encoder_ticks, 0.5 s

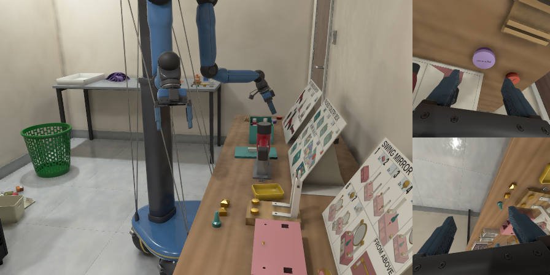R joints 52 -6 123 0 -92 -3, 325 -527 1012, 27 -34 -90, 76 65 -2, 94. L joints 51 -5 91 13 -64 -31, 368 503 838, 39 16 -91, -40 92 0, 76. Torso joints 801. Base. Camera 925 -1471 1336, -43 85 -31, 89 45 -1
2638,1983,3448,2050,1006,2015,94,2630,1996,3079,2192,1316,1695,76,801,0,0,2048

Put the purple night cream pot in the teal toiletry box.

2638,1983,3448,2050,1006,2015,94,2632,2009,2968,2200,1416,1673,76,801,0,0,2048
